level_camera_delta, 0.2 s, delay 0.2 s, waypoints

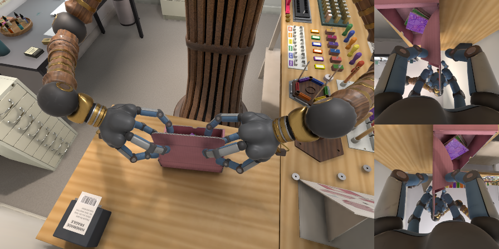R -108 519 261, 75 66 -8, 54 -53 65, 66, tips 0 -42 178, 43 0 179, -1 43 179, -42 0 179. L 56 517 241, -75 65 10, 35 52 -78, 66, tips 0 43 179, 43 0 179, 0 -43 179, -43 0 179. Base. Camera 728, -5 85 53, 100 5 0

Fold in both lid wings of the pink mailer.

R520496500479484496499i499500499m500500500r500500500 L484496504482515508501t500500500i500500500m500500500r500500499 B500499500
